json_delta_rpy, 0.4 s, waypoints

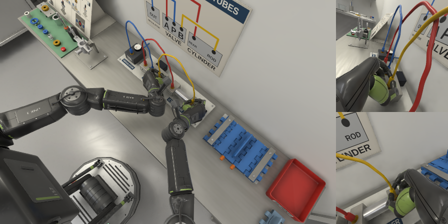R 692 -143 70, 54 59 -60, 76 -65 5, 1, tips 19 35 106, 19 58 107, 7 45 63, -10 43 56, -22 42 51. L 695 56 72, 81 17 -56, 12 -99 -12, 1, tips 20 -35 106, 19 -57 107, 7 -45 63, -11 -43 55, -22 -42 50. Base. Camera 362 -299 789, 28 25 -93, 69 -73 1

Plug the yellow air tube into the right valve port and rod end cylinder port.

{"right": {"position": {"x": -3.2, "y": 1.3, "z": -18.6}, "rotation": {"roll": 0.0, "pitch": 0.6, "yaw": 0.1}, "grip": 0.00, "thumb": {"thumb_x": 2.3, "thumb_y": 19.5, "thumb_z": -11.0}, "index": {"index_x": 4.3, "index_y": -20.2, "index_z": -15.0}, "middle": {"middle_x": 0.0, "middle_y": -0.2, "middle_z": 0.0}, "ring": {"ring_x": -0.1, "ring_y": 0.1, "ring_z": -0.1}, "little": {"little_x": 0.4, "little_y": 0.0, "little_z": -0.1}}, "left": {"position": {"x": -0.9, "y": -2.6, "z": -18.2}, "rotation": {"roll": -0.2, "pitch": 0.5, "yaw": -0.1}, "grip": 0.00, "thumb": {"thumb_x": 1.4, "thumb_y": -20.2, "thumb_z": -12.7}, "index": {"index_x": 5.0, "index_y": 20.3, "index_z": -15.0}, "middle": {"middle_x": 0.0, "middle_y": 0.0, "middle_z": 0.1}, "ring": {"ring_x": -0.2, "ring_y": -0.2, "ring_z": -0.2}, "little": {"little_x": 0.4, "little_y": 0.0, "little_z": -0.1}}, "base": {"forward": 0.0, "left": -0.1, "turn_left": 0.0}}
